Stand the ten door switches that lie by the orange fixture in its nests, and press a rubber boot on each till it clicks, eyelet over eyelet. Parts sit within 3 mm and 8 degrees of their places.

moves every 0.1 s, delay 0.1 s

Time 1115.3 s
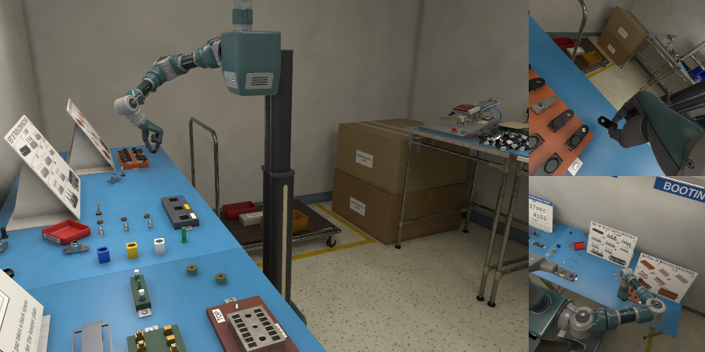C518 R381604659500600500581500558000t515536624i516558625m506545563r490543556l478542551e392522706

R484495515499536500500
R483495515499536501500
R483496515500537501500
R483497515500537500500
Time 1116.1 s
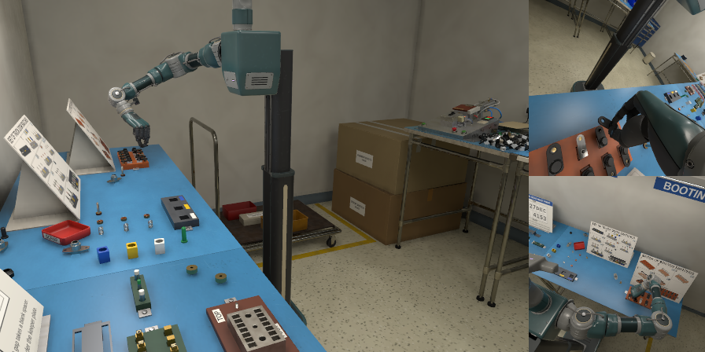C518 R366601672500600501590500456000t515536624i516558625m506545563r490543556l478542551e401519719

R484499515499536500500
R485500513500533500500
R487501511500528501500
R491501508500522501500
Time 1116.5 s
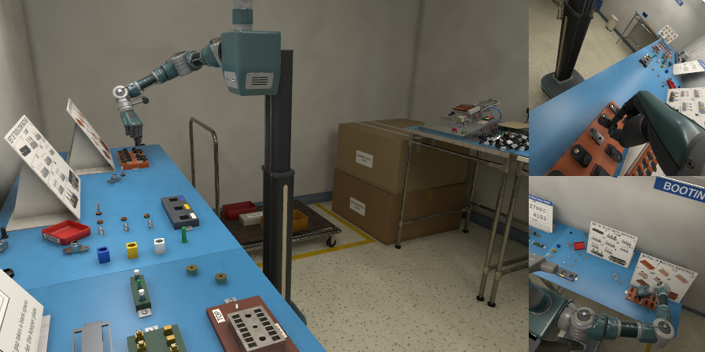C518 R359601678500600500558500418000t515536624i516558625m506545563r490543556l478542551e407517725

R494502505500515501500
R498504502500508501500
R500506500
R502505499e496500497
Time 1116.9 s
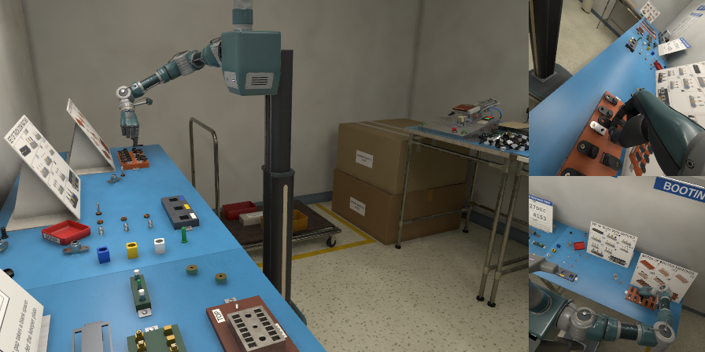C518 R356603680500600500541501409000t515536624i516558625m506545563r490543556l478542551e409517727

hold
R501500500
hold
hold
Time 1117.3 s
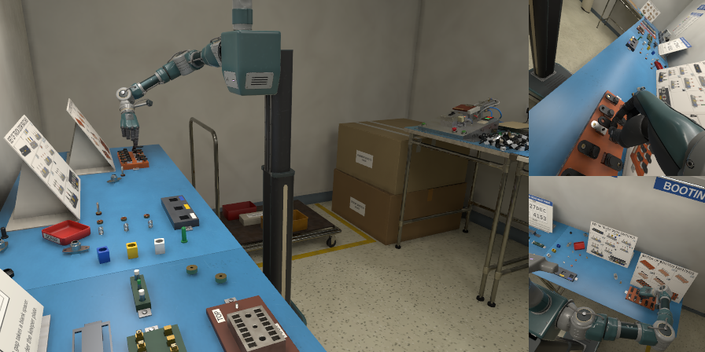C518 R356604680499600500541501409000t515536624i516558625m506545563r490543556l478542551e409516727

hold
R502500499499500499500
R502502500499501499500
R502504501499501499500
R502505502498501499500
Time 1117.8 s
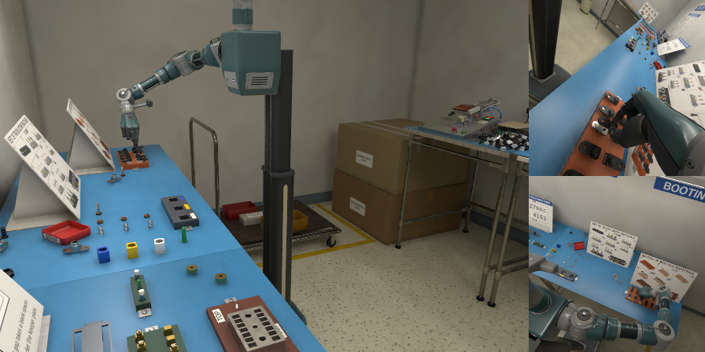C518 R356605680500600499540499408000t515536624i516558625m506545563r490543556l478542551e409517727

R502506502498501499500
R501505501498501499500
R501505500499501499500
R501505499
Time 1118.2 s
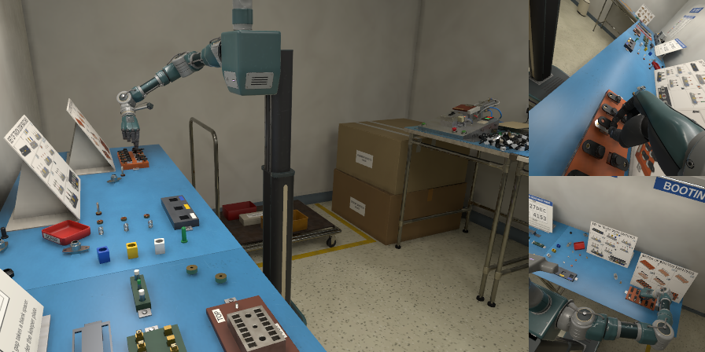C518 R356608681502600496539496408000t515536624i516558625m506545563r490543556l478542551e408518726

R502505499
R502505500
R502505500
R502505500
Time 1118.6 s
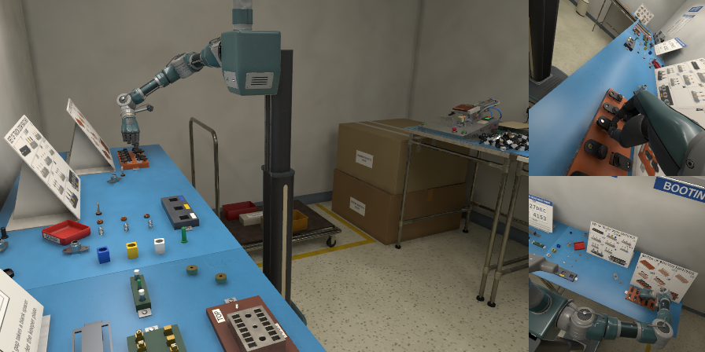C518 R356610681503600496539496408001t515535624i516559625m506545563r490543556l478542551e408520725

R501505499
R501505499
R502505499
R502504499
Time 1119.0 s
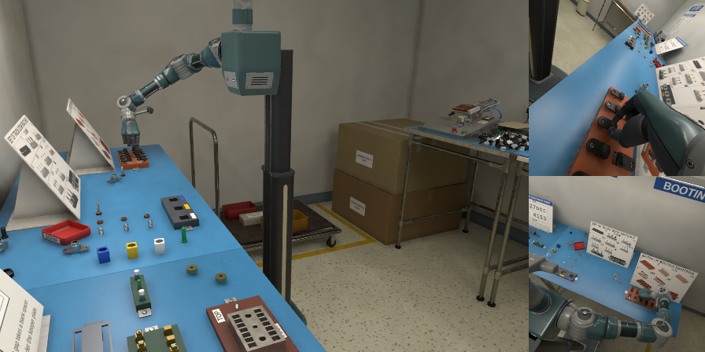C518 R356613681503600496539496408002t515535624i516559626m506545563r490543556l478542551e407521724

R502503500
R502504500
hold
hold
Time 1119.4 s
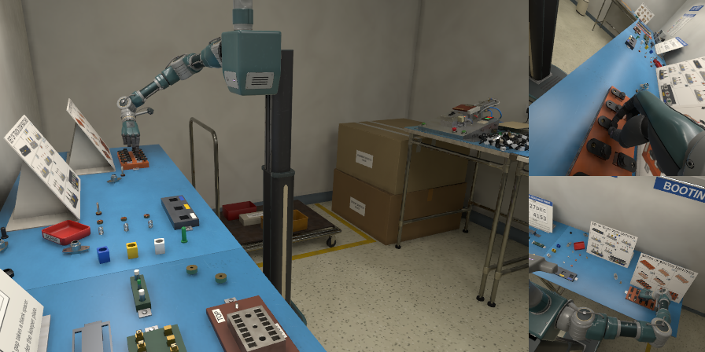C518 R356613681502600496539496408002t515535624i516559626m506545563r490543556l478542551e407521724

R501499500
hold
hold
R502500499
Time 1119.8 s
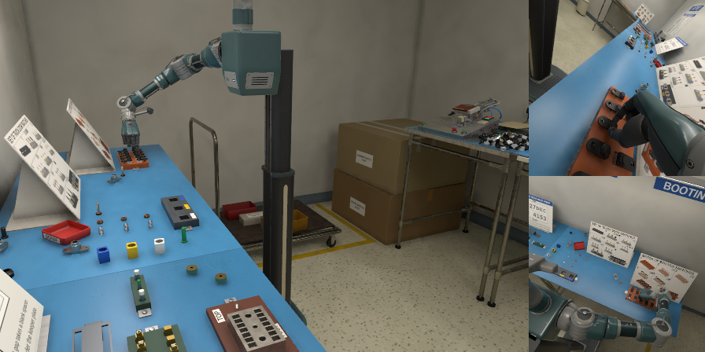C518 R356613681503600496539496408002t515535624i516559626m506545563r490543556l478542551e407521724

hold
R502499500
hold
hold
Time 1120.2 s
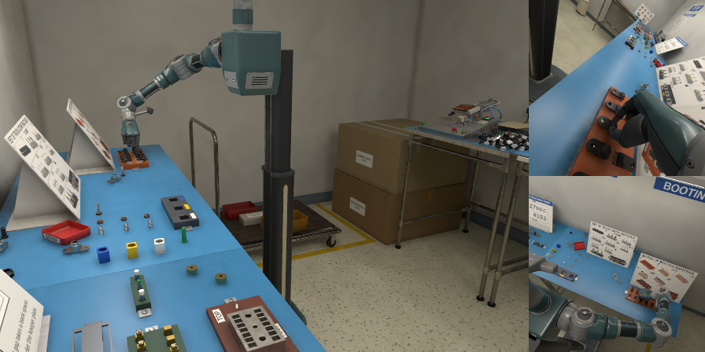C518 R356613681503600496539496408002t515535624i516559626m506545563r490543556l478542551e407521724

R501499499
Rt502509497i501491497
Rt501503499i501497499
Rt500499500i500501500
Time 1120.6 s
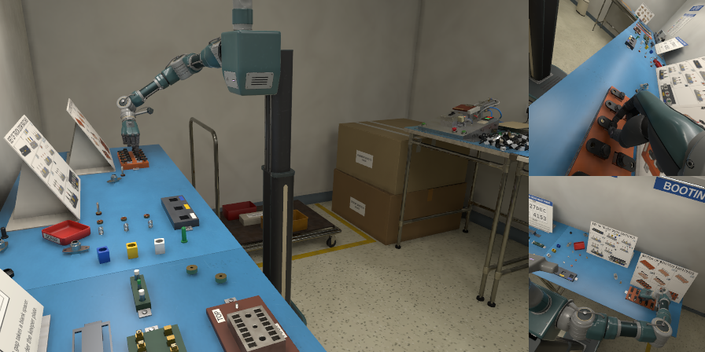C518 R356613681503600496539496408002t515535624i516559626m506545563r490543556l478542551e407521724

Rt500499500i500501500
Rt500498500i500501500
Rt500498500i500502500
Rt500495500i499505500m500500501r500499501l500500501
Rt500492500i499508500m500500502r500498504l501498503
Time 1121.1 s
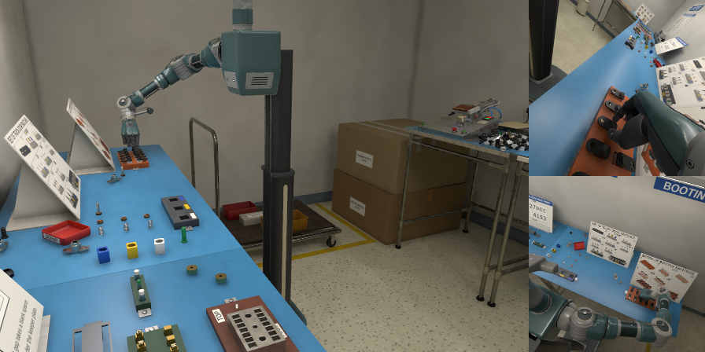C518 R356613681503600496539496408006t515532624i516562626m506545563r490543556l478542551e407521724

Ri499506500m500499507l501497504
Rm500499504r500499506l500499504
Rl500500503
Rm500499504r500500502l500500503
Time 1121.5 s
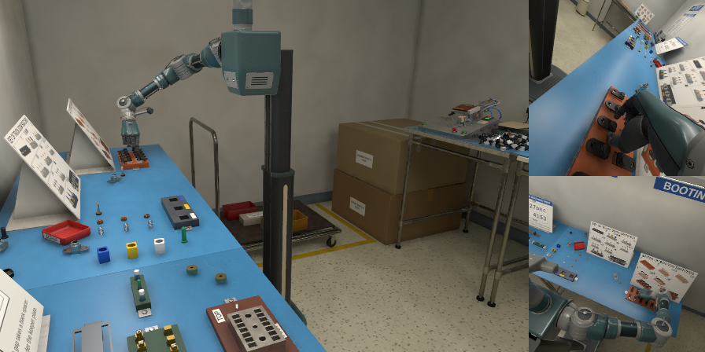C518 R356613681503600496539496408016t515525624i515569626m506544568r490541561l478540556e407521724

R502498499r500500502
R502490499502500501500r500500502l500500502
R504480499504500502500m500500502r500500502
R510472502m500501502r500500502l501500501
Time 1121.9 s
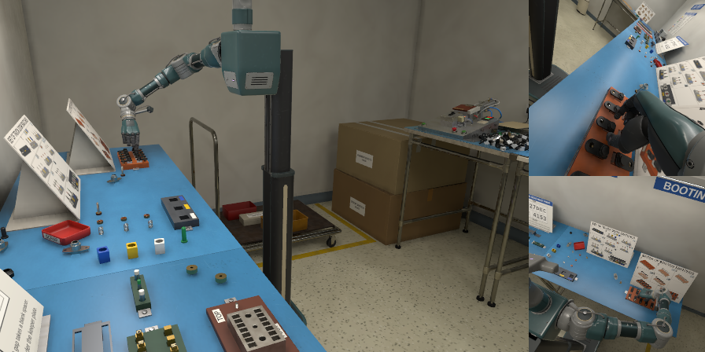C518 R356610681502600498539498408016t515525624i515570626m506542572r490541564l478540558e407520725

R518469506
R525466510r500499501l501499501
R531463512
R534462513
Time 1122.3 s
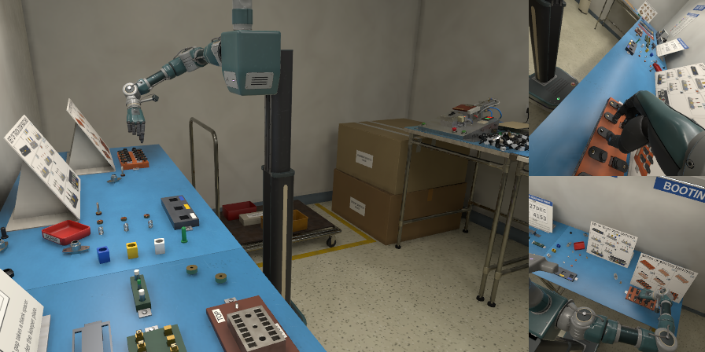C518 R364597684501600500539500408017t515525624i515570626m506543574r490540566l479539560e415513732

R535463514
R531470512
R525477510
R515488505500500499500
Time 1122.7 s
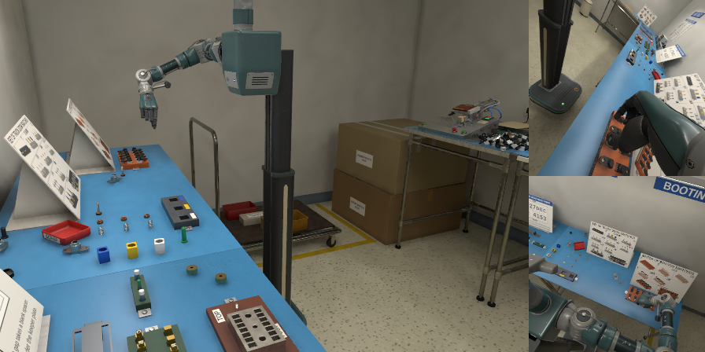C518 R377583690500600500539500408017t515525624i515570626m506543574r490540566l479539560e430503741

R506495501
hold
R501500499
hold
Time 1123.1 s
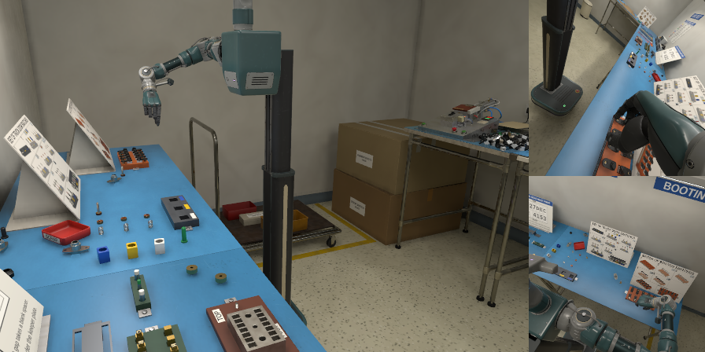C518 R379581691501600500539500408017t515525624i515570626m506543574r490540566l479539560e434501742

hold
hold
hold
hold
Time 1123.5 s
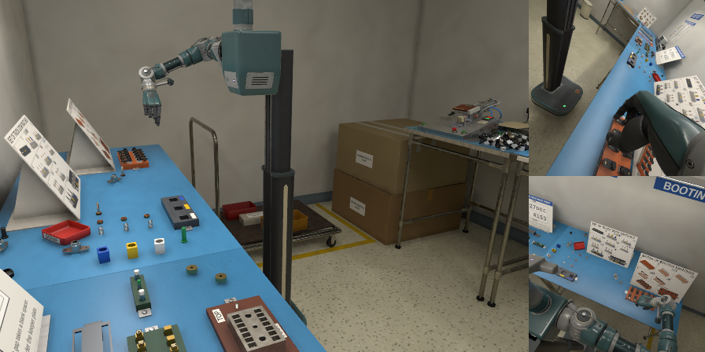C518 R379581691501600500539499408017t515525624i515570626m506543574r490540566l479539560e434501742

hold
hold
hold
hold
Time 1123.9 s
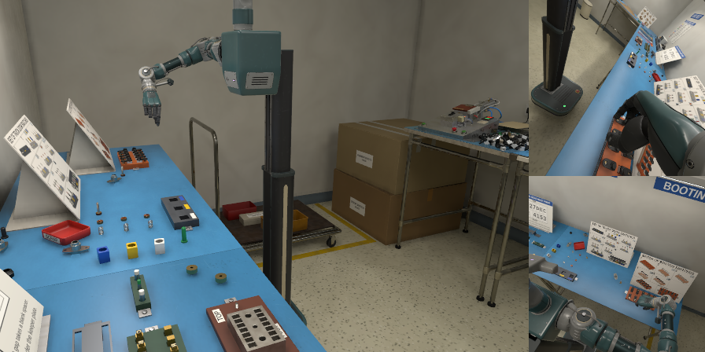C518 R379581691501600500539499408017t515525624i515570626m506543574r490540566l479539560e434501742

done
